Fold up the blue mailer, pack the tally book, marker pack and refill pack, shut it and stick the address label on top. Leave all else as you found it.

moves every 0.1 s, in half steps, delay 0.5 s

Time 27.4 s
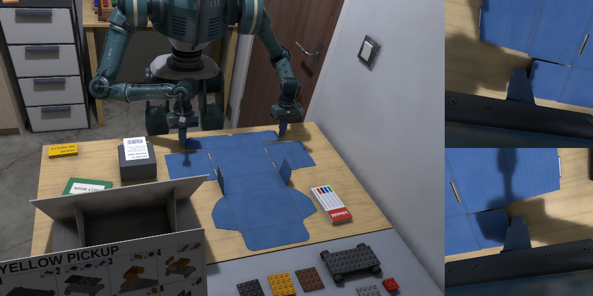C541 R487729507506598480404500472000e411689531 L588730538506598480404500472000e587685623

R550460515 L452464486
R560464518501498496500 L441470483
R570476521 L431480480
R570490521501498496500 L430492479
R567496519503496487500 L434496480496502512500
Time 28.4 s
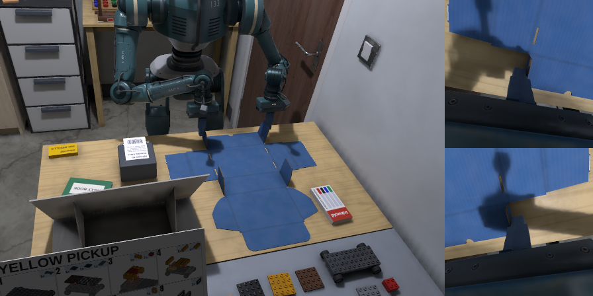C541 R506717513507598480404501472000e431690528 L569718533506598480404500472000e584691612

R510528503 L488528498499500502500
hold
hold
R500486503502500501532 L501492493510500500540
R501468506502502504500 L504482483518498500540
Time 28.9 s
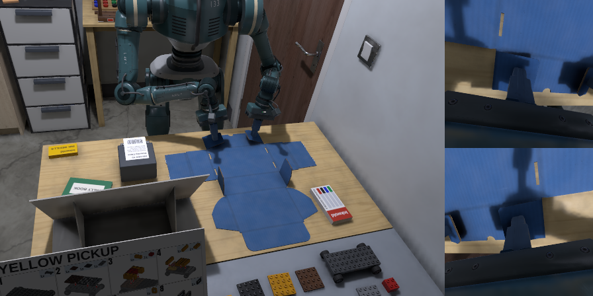C541 R519726517525596486407520468000e433692532 L556727529486596475405480477000e577695613

R499454507503502505500 L507474472521498496540
R496450507504502508500 L508472468521498496540e514496416
R488448508500502510500 L516474459513498493540e533480421
R481448510495502509500 L526480449508498491540e547468430
R474454513489502507500 L534490445502500488540e552462442
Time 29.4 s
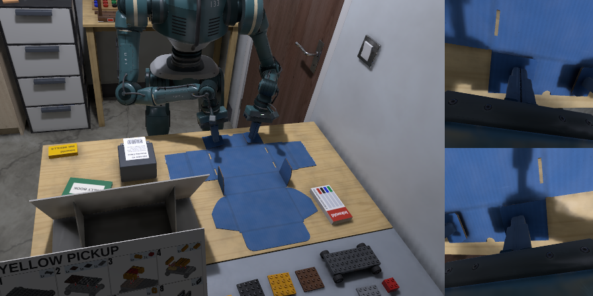C541 R520726518524596487407519468003e434693533 L555728528486597479405481476005e576696612

R470462512484504507500e497492487 L536496447497500487540e538468453
R467468509482504506500e491484477 L540504450494498488540e519478467
R468472508481502505500e486478470 L544508453495498491540
R468478508481502505500e485476467 L546514460496500492538
R469488506483502505500e486476470 L543518466496500492500
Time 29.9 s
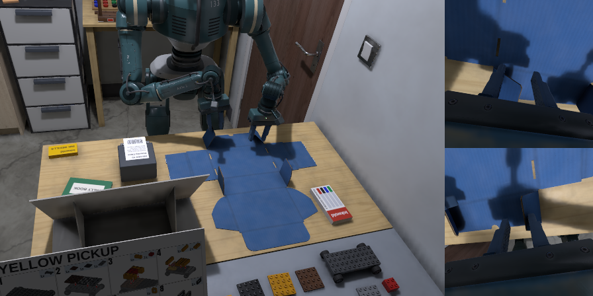C541 R517713520517597486406512470032e439691530 L559722517492599491404490472050e582693592

R478508498485502503500e482480475 L536522475
R489528488487502503500e480488486 L525524482498500496500
R499538486492500501500e484498497 L514526489
R503538487496500499500 L507526495
R504534488497500497500 L502524501
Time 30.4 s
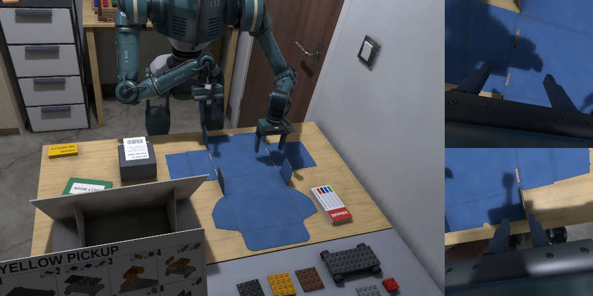C541 R509706523512594469404503471032e436686525 L570724505502599488404498472095e588687582

R504528488 L499522502
R502524491 L499528502
R504518493497500500500 L499538502
R502510494 L500540503
hold
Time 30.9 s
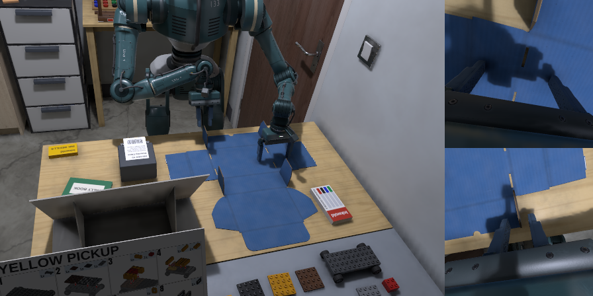C541 R507713520511591461404500472032e432684522 L575731501504599487404500472110e588687581

hold
hold
hold
hold
R505502497
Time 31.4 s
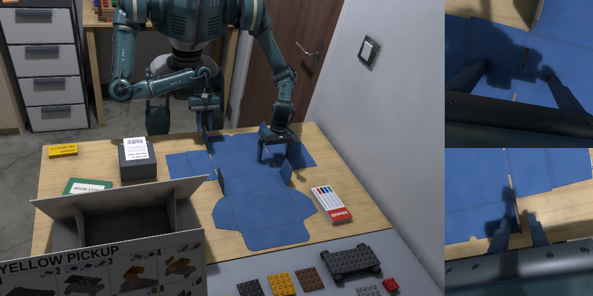C541 R507717518512590459404500472032e430685523 L575731501503599486404499472109e588687582

R507502495
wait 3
R501500496502500501496
hold
R503502497
R503502497500500500496
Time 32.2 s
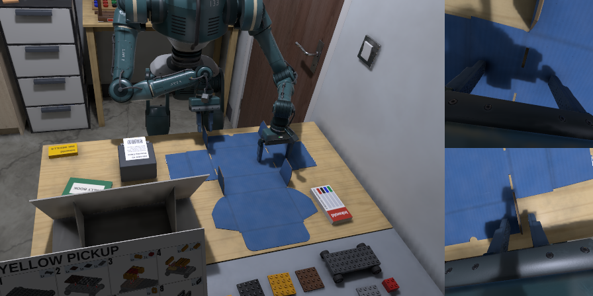C541 R508717518512590459404500472032e431685523 L575731501503599486404499472109e588687582

hold
R503502497500500500496
hold
R503502497503500500496
hold
R503502497502500501496
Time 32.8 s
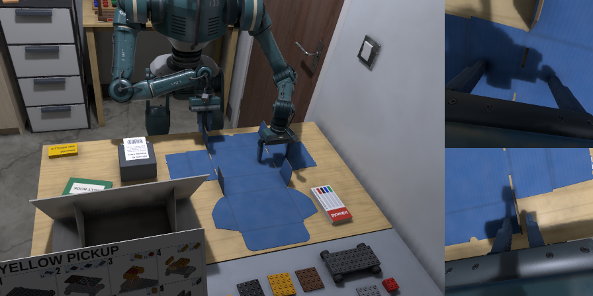C541 R508717518512590459404500472024e431685522 L575731501503599486404499472109e588687582

hold
R503502497500500500497
hold
R503504497500500500497
hold
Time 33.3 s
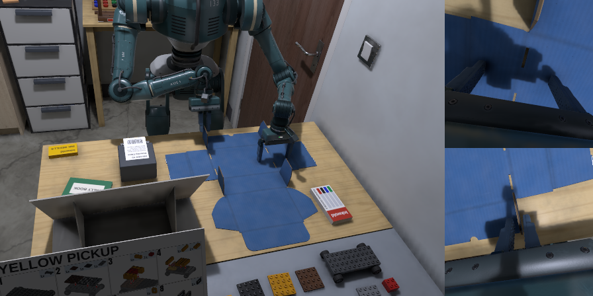C541 R508717518512591459404500472012e430685523 L575731501503599486404499472109e588687582

hold
R502500494503500503500
R508496491505500504497
R511492483507500504500
R511486473509500502500
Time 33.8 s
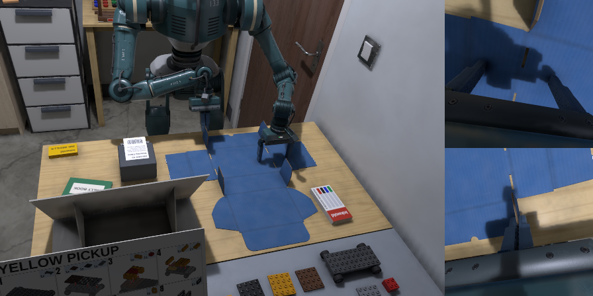C541 R508717518513590459404501472003e431685523 L575731501503599486404499472109e588687582

R513482462510500503506
R517480454510500503500
R519484448513500503500 L499540504
R520490444516502503506
R521500442517502504500e519476480
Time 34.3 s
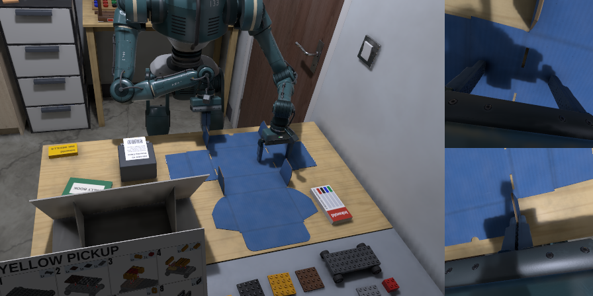C541 R509716517510593464404500472002e432685522 L575731501503599486404499472109e588687582

R521508442517502504500
R520516441517502504500
R519524446517502504500
R516530451515500504500
R514536457515500504500
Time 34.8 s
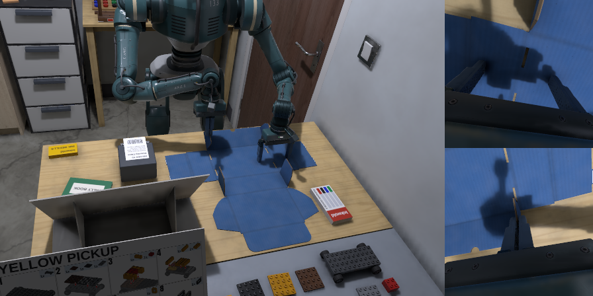C541 R512713507506597477404500472003e436681518 L575731501504599486404499471109e587687582

R512538463515502504500 L499540504498502496500
R511540470512502504500 L500542503489504494500
R509538476510500503500 L502542504481504492500
R507534482507500504500 L502544504475504490500
R504530488506502502500 L502544504475504490500
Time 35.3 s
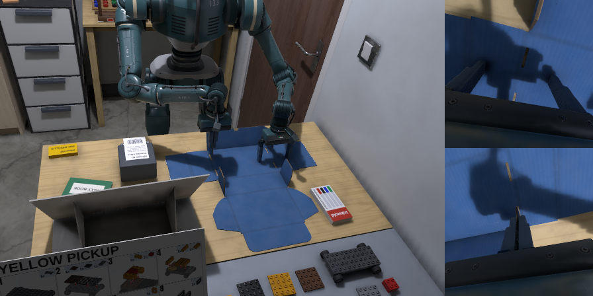C541 R515717495502600494404500471003e442676515 L575731501504599486404499471109e587687582

R505522494503502503500 L502546504479504491500
R504518495 L502546504487504494500
hold
L499548504500502497500
hold
